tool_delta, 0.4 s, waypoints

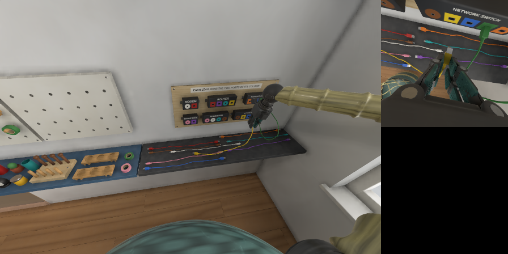R 380 488 606, -2 97 24, 100 1 5, 14. Base. Camera 1433, 0 65 76, 100 0 0

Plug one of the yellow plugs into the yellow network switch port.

R536497511503501489486 B500500501
